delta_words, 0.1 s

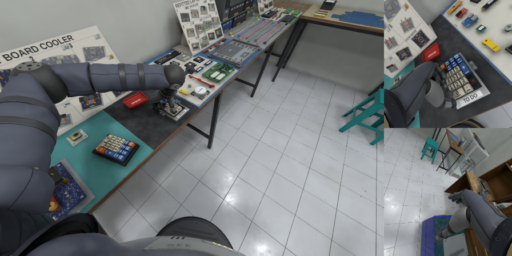R 701 327 -126, 0 100 0, 92 0 39, 96, tips 15 -12 123, 21 106 124, 4 106 125, -13 107 122, -28 104 102. L -107 457 462, 11 99 -6, 78 -12 -62, 22, tips 17 -20 106, 17 -71 105, 6 -43 74, -10 -40 66, -21 -39 60. Base. Camera 1334, 0 78 62, 100 0 0

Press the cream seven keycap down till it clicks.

R away 3 tipaway 0 L right 1 up 3 near 1 tipnear 2 cw 1 tipright 1 open 3t500501500i498493508m500500500r500500499l501500499 B500500500
